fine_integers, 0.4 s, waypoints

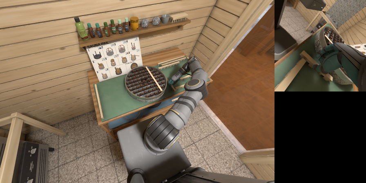R 377 -323 49, -1 7 -100, -1 100 7, 20, tips 12 23 104, 20 56 105, 5 55 105. Base. Head -22 56. Camera 5 131 720, 51 -21 -83, -37 -93 0
37734,-32277,4923,122,-31336,-1172,1969,1233,2322,10420,2039,5572,10516,534,5531,10539,0,0,0,-3832,9829

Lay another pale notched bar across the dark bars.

37707,-32310,3786,251,-31411,-1095,1898,1255,2400,10440,2037,5566,10518,532,5539,10536,1,12,-1,-3830,9829
